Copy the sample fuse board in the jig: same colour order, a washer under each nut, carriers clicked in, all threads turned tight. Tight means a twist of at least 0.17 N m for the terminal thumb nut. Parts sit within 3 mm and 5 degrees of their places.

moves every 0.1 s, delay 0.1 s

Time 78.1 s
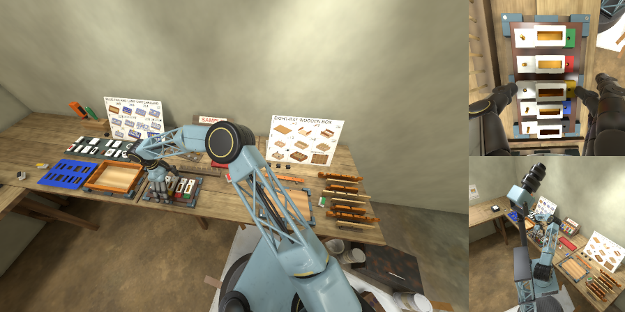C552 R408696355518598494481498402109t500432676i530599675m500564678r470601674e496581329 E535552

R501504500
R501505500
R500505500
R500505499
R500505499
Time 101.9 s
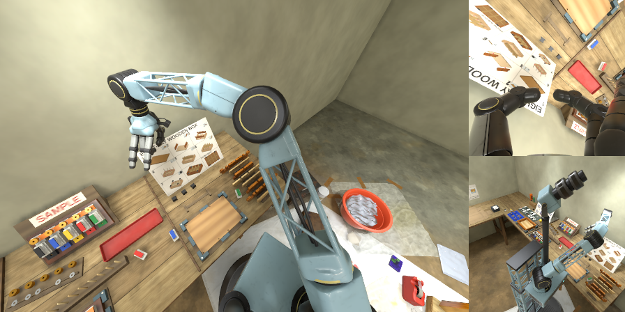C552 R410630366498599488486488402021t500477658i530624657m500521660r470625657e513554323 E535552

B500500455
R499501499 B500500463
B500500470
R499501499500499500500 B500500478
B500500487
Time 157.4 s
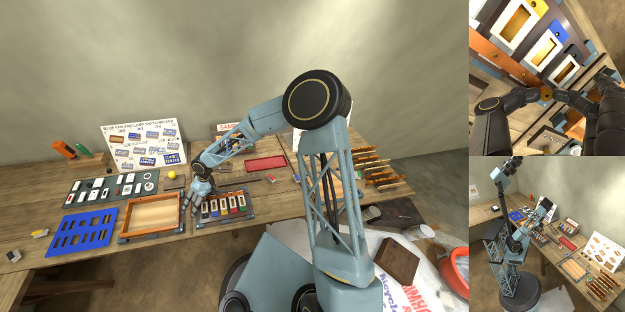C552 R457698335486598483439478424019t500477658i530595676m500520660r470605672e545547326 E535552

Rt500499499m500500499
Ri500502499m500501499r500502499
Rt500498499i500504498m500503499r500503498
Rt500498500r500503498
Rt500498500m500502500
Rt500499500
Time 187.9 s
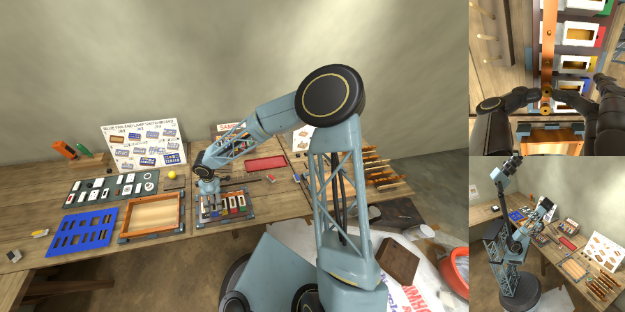C552 R470695338501600495520494402016t500479658i530596676m500518660r470595676e551544325 E535552

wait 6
Rt500505498i500499500m500493497
Rt500501499i500499500m500498499
Rt500499500i500501500m500501500
Ri500501500
Rt500499500m500502500
Rt500498500m500502500
Rt500496500i500503498m500504500r500504498
Rt500496500i500516491m500504500r500517491
Ri500517491r500520489
Ri500516490r500516490
Ri500514489r500513490
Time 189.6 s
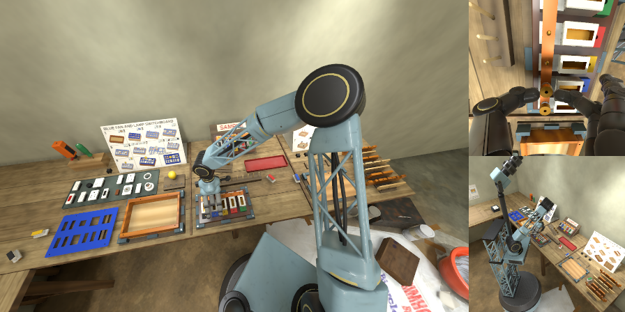C552 R470695338501600495520494402024t500475658i530608669m500523660r470608669e551544325 E535552

Ri500511491r500511492
R503501500i500509493
R510505500496501499500r500504497
R516509502493501499500r500501499
R514509510492500499500
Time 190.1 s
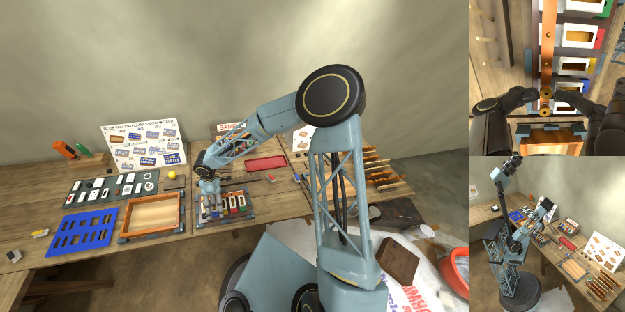C552 R472696338502600491519491402026t500474658i530625657m500523660r470624658e554548328 E535552

R506506512493500499500
R491503504
R479501496
R471500496
R471499499m500496498
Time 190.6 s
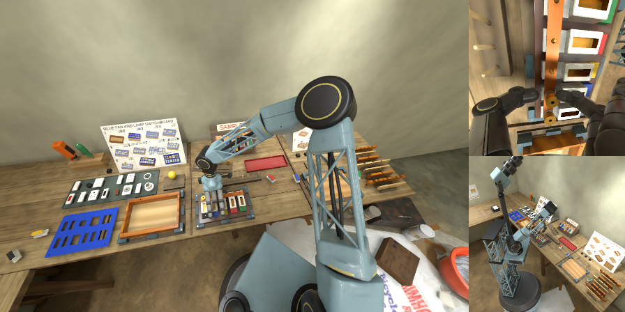C552 R469698340503599483519483403030t500474658i530625657m500528662r470624657e551555333 E535552

R485498487m500494497
R502496474
R517496483m500499500
R526499500m500501501
R532501504
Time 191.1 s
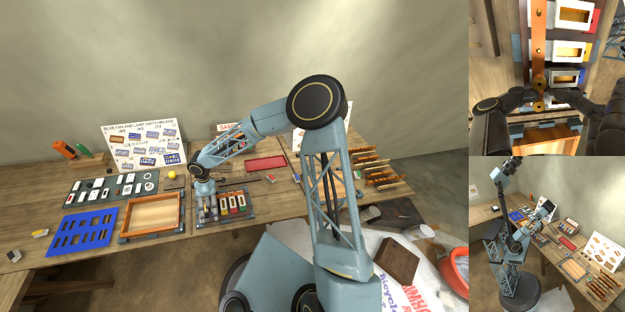C552 R467697334503599484519484403027t500473659i530625657m500523660r470624657e551551330 E535552

R534501499t500503499
R519502509t500506498
R499504523t500506498
R484504517t500502500
R476501500
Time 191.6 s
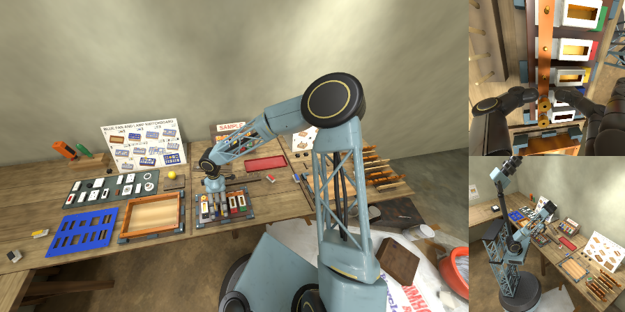C552 R475698340503599484519483403026t500474658i530625657m500524660r470624657e557552331 E535552

R471499496t500499500
R470500499m500496498
R484499487m500494498
R502496474
R518495483m500499500
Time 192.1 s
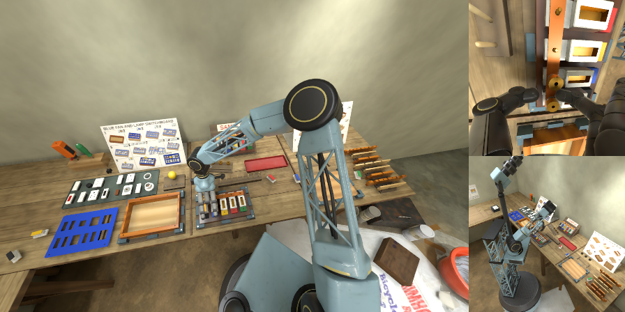C552 R463698337504598483519483403026t500475658i530625657m500524660r470624657e548555331 E535552

R526498499
R531501503m500501500
R534502499
R520502510t500506499
R500503523t500506498
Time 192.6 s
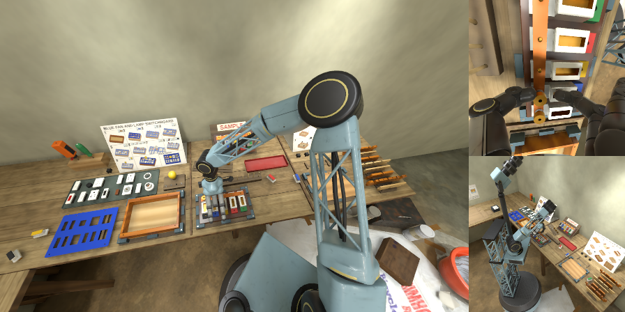C552 R475697335503599484519483403030t500470659i530625657m500523660r470624657e556549329 E535552

R483504516t500502500
R476502500
R471499496
R470499499m500496499
R484499488m500494498
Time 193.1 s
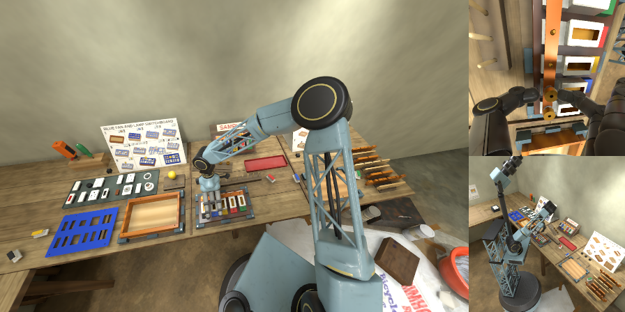C552 R465698340503599483519483403029t500475658i530625657m500527661r470624657e549555333 E535552

R503496474m500497499
R518495483
R526498499m500501500
R531501503
R534502499
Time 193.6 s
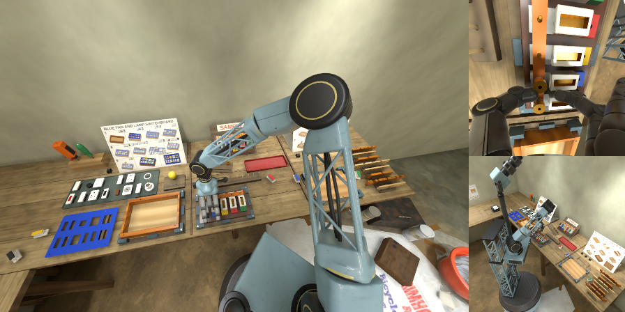C552 R470697335503599484519484403030t500470659i530625657m500523660r470624657e554550329 E535552

R519503509t500506498
R500504523t500506497
R484504517t500502499
R476501501
R471498496t500499501
